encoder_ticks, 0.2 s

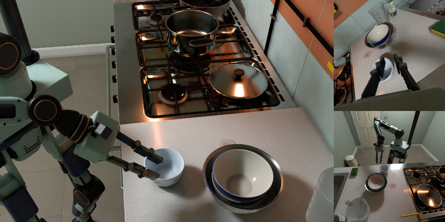R joints 80 73 85 139 59 -30 64, 522 52 1037, 66 44 -61, 41 -89 -19, 32. Torso joints 421. Camera 868 -337 1705, -44 58 -68, 79 61 0
2960,2879,3017,3624,2722,1709,2771,32,421

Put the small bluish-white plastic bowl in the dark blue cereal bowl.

2959,2881,3017,3624,2719,1708,2772,32,421
